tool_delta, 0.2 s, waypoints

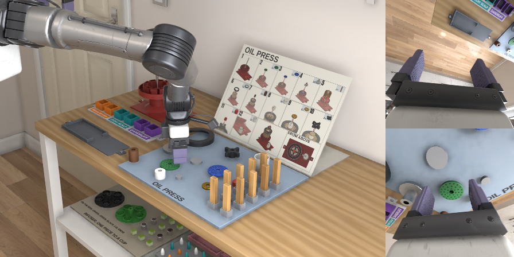R -36 784 1459, 2 100 2, 11 2 -99, 70. L -421 449 1751, 0 100 0, 83 0 -56, 94. Base. Camera 837, 0 44 90, 100 -1 0

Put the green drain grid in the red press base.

R496500517499498507500 L500500500 B500500500
